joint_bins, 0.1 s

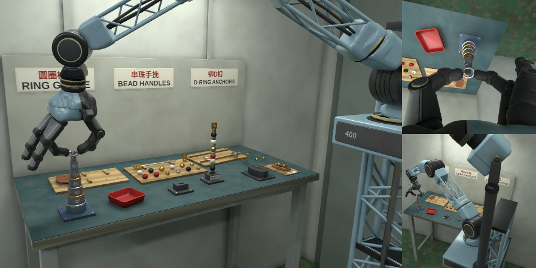R joints 21 54 -5 67 -5 54 -31, 847 -385 994, 3 -18 -98, 98 18 0, 21, tips 0 -24 158, 30 106 171, 0 20 160, -30 106 171. Torso joints 563. Base. Camera 974 553 1257, -47 -86 -22, -88 48 3

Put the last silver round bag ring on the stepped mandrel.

128 129 128 129 128 126 129 10 128 128 128 128 128 128 128 128 128 128 128 128 128 128 128 128
